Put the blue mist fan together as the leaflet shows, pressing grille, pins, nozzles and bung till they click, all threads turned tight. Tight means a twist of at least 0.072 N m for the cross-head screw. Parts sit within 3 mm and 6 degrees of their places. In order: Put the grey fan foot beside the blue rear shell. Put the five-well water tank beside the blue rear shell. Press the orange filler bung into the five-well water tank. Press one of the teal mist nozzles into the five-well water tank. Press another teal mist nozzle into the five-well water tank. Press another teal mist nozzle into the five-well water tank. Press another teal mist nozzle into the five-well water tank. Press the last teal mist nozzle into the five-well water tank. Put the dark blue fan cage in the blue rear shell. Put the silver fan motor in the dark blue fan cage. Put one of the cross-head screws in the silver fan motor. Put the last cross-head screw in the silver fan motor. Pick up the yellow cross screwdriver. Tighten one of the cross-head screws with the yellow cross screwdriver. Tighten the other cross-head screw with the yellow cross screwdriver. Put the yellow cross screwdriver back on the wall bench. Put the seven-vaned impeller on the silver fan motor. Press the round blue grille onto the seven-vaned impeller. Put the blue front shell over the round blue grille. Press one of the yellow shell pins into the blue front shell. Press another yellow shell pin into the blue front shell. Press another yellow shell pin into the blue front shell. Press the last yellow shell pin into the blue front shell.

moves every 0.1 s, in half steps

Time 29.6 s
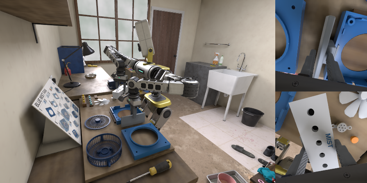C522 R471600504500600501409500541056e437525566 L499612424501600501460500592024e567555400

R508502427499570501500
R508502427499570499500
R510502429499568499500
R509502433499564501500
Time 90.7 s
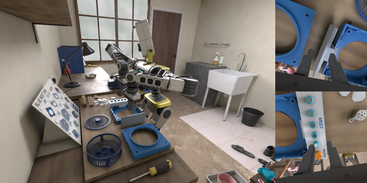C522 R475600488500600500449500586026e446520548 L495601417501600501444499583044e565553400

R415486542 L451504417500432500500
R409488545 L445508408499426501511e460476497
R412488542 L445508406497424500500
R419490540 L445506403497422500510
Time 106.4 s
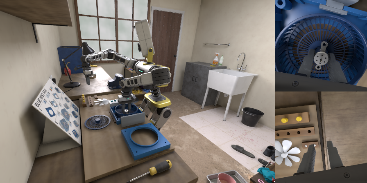C522 R395596527500600500449500586026e434535588 L486622453500600500409500460030e531541402

hold
L500502500500500500516
hold
L500500500
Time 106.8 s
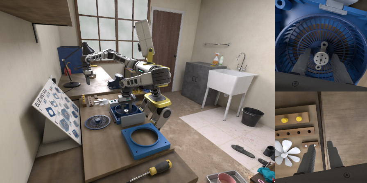C522 R395596527500600500449500586026e434535588 L486622453500600500408500460046e531541403

hold
hold
hold
L500486500
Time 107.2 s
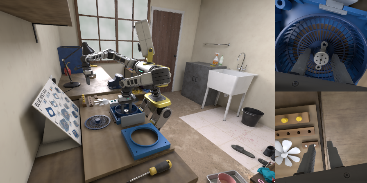C522 R395596527500600500449500586026e434535588 L486622453500600500408500460046e531541402

L500470500
L500452500
L500440500
L500434500
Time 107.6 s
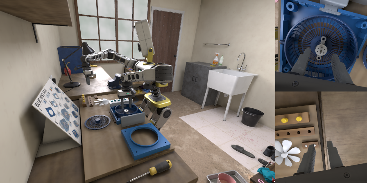C522 R395596527500600500449500586026e434535588 L486610453500600500408500460046e534538403

L500438500
L500452500e514478505
L500468500
L500484500
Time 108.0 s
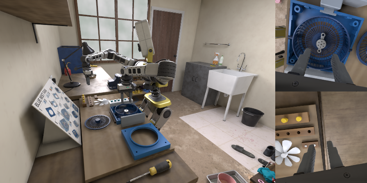C522 R395596527500600500449500586026e434535588 L486601453500600500408500460046e537534404

L500494500
hold
hold
hold
B500500507
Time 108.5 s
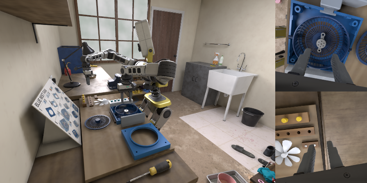C522 R395596527500600500449500586026e434535588 L486601453500600500408500460046e537534404

B500500520
B500500535
R500500497 B500500548
R500500497 B500500559
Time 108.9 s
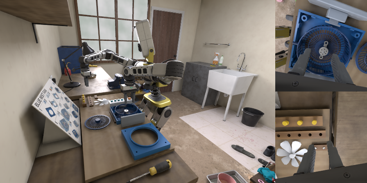C522 R396596514500600500441500581026e429535578 L493601448500600500413500451046e549534404

L501500499 B500500567
R501500499 B500500571
R501500499 B500500572
B500500571
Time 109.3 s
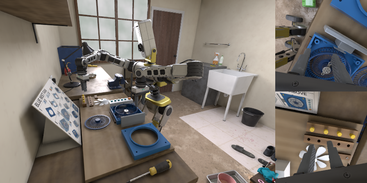C522 R402596484501600500425500566026e421535554 L511601441500600500425500434046e575534410

B500500566
B500500558
B500500548
R499500501 B500500535
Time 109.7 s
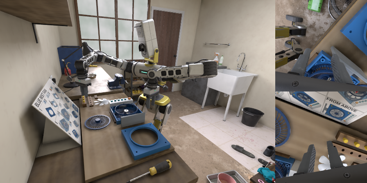C522 R413596461500600500415500552026e418535532 L527601437500600500438500422046e596534418

L499500501 B500500521
R497500503
hold
hold
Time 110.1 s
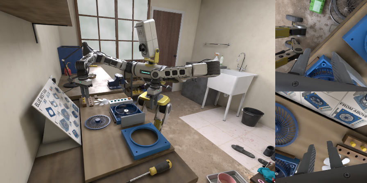C522 R415596457500600500413500549026e418535528 L530601437500600500441500419046e600534421

hold
hold
R500504516 L500498484
R499508537500500500497 L502496464
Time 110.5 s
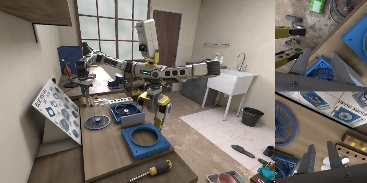C522 R415597459500600500413500549025e418535530 L531601435500600500441500419046e600534421

R498512562 L505492440
R498516581 L508488422
R497520594 L509488409
R496522601 L508488403
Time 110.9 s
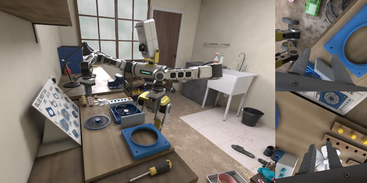C522 R414600477500600500413500549023e414537546 L532598417500600500441500419046e604537421

R498522602 L507488407e500502500
R498522602500500500497 L508488416e496498499
R498522602 L505492437e494498498
R496522601503498500500 L503496460
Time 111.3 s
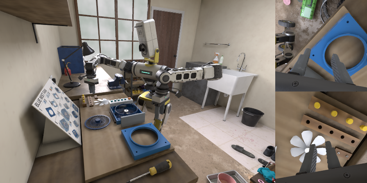C522 R413605497500600499413501549020e414545569 L534596402500600500441500419046e604538421

R498522599503498500500 L502496480
R497522591
R498526568
R500534540
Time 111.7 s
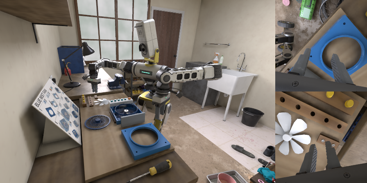C522 R413611516500600500412500548020e420557587 L534596400500600500441500419046e603538421

R500538518
R499534504
R500520500
hold
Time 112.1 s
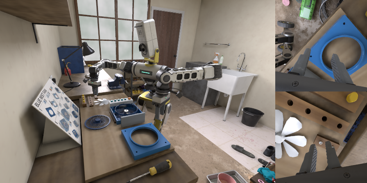C522 R413616518500600500412500548020e421560589 L534596400500600500441500419046e603538421

hold
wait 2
R501514499
R501528499
R501532499
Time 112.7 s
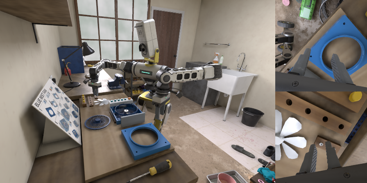C522 R413618517500600500412500548020e420560589 L534596400500600500441500419046e603538421

R500526500
R500514500
hold
R500500500500500500480
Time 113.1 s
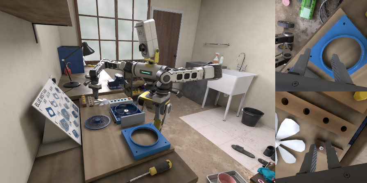C522 R413623517500600500412500548020e420560589 L534596400500600500441500419046e603538421

hold
hold
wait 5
R501502501
hold
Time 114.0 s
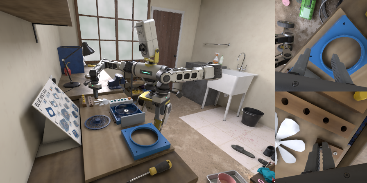C522 R413623517500600500412500548008e420560589 L534596400500600500441500419046e603538421

hold
hold
R501482501
R501460501
R503432497 L500500500
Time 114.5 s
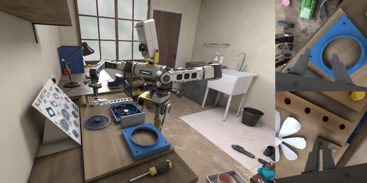C522 R413619518500600500412500548008e421560589 L534596400500600500441500419046e603538421

R507418493500498500500
R519430482500494500500
R532452467500490500500
R552474447500484500500
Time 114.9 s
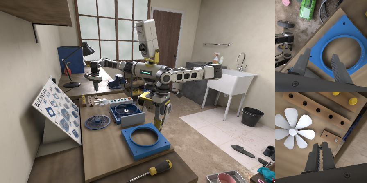C522 R417604514500600500410500544008e419556586 L534596400500600500441500419046e603538421

R571490432500478500500
R580498424500476500500
R580500421499476499500
R580500421499476499500
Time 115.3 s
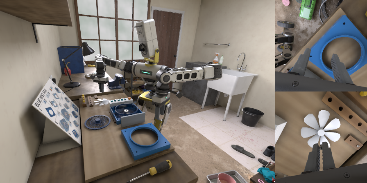C522 R434603498499600500404499528008e413545567 L534596400500600500441500419046e603538420

R580500421499476499500
R580500421499476499500e504462386
R580500421499476499500e516466383
R580500421499476499500e524472385
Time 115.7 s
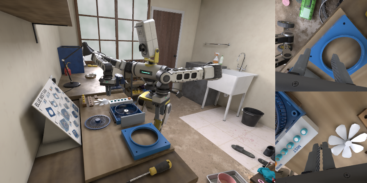C522 R451603482500600500401500510008e414537542 L534596400500600500441500419046e603538421

R580500421499476499500
R580500421499476499500
R580500421499476499500
R580500421500476500500
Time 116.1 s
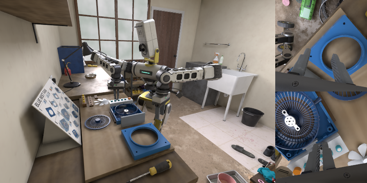C522 R469603465500600500400500492008e423534518 L534596400500600500441500419046e603538421

R579500423500476500500
R575502427499478499500
R565508435499480499500e557506433
R544524456497486500500
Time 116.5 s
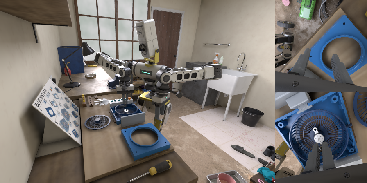C522 R486603449500600501403501476008e436536500 L534596400500600500441500419046e603538421

R523540477497492500500
R506544490
R501540496
R500524500
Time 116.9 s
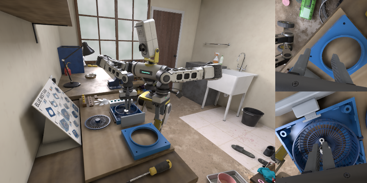C522 R489612446500600500404500472008e439540495 L534596400500600500441500419046e603538420

hold
hold
hold
R500500500
R500506500
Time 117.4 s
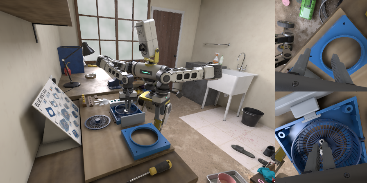C522 R489613446500600500404500472008e439540495 L534596400500600500441500419046e603538421

R499510499
R499512499
R500512500
R500512500501500501500
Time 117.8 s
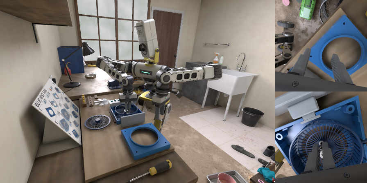C522 R489616446500600500404500472008e439542495 L534596400500600500441500419046e603538421

R500510500
R500510500
R500512500
R500512500
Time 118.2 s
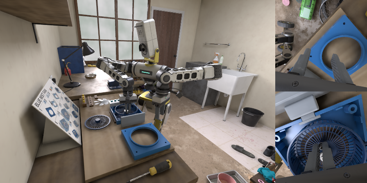C522 R489618446500600500404500472008e439543494 L534596400500600500441500419046e603538421

R500512500
hold
R500500500
hold
hold
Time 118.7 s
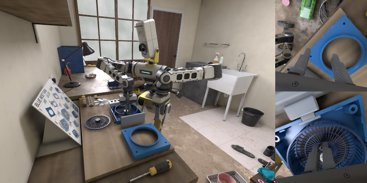C522 R489618446500600500404500472008e439543494 L534596400500600500441500419046e603538420

hold
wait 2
R499490501
R499478501
R500474500
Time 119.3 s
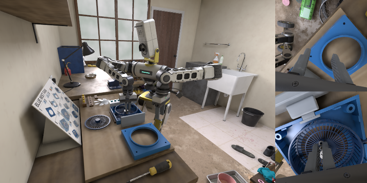C522 R489615446500600500404500472008e439542495 L534596400500600500441500419046e603538421

R500478500
R500486500
hold
hold
hold
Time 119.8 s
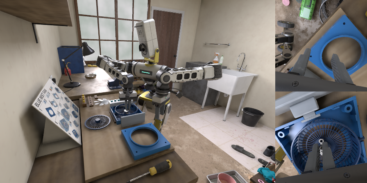C522 R489613446500600500404500472008e439541495 L534596400500600500441500419046e603538421

R500504500
R499508499
R500510497
R501512499
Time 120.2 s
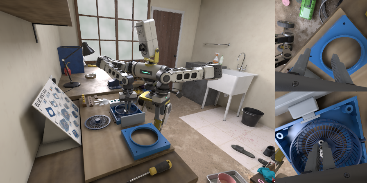C522 R489615446500600500404500472008e439541495 L534596400500600500441500419046e603538421

R500512500
R500512500
R500512500
R500512500
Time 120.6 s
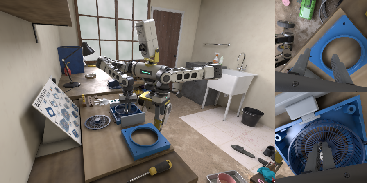C522 R489617446500600500404500472008e439543494 L534596400500600500441500419046e603538421

R500510500
R500510500
R500510500
hold
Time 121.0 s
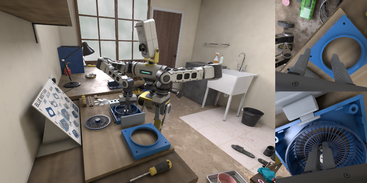C522 R489619446500600500404500472008e439544494 L534596400500600500441500419046e603538421

R500502500
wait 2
R500502500499500499511
hold
R500500500500500500500
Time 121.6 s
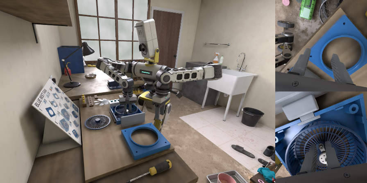C522 R489619446500600500404500472019e439544494 L534596400500600500441500419046e603538420

hold
hold
R500500500
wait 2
R500482500
R500458500
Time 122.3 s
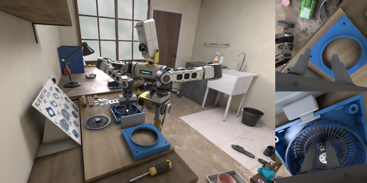C522 R489618446500600500404500472019e439543494 L534596400500600500441500419046e603538421

R499432501
R496420504
R488432513
R475458526
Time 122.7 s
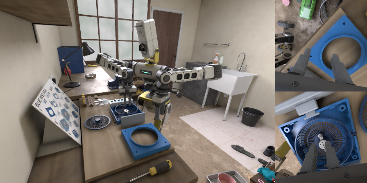C522 R487603447500600500404500472019e437536498 L534596400500600500441500419046e603538421

R452482548
R433496566
R424504577e437496586
R424506580
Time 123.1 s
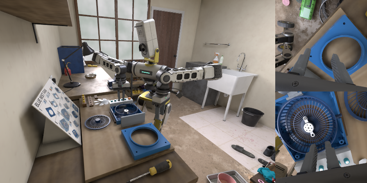C522 R474601460500600499404500472019e426535513 L534596400500600500441500419046e603538420

R424506580
R421504580
R421504580
R423504581
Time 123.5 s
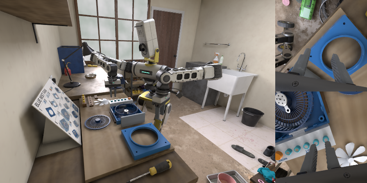C522 R457602478500600499404500472019e415538536 L534596400500600500441500419046e603538420

R424504580e482522617
R423504578
R423504578
R421506580
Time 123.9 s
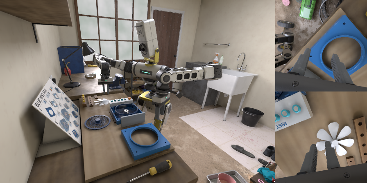C522 R440603495500600499404500472019e412545562 L534596400500600500441500419046e603538421

R421504580
R421504580
R423504578
R423504578
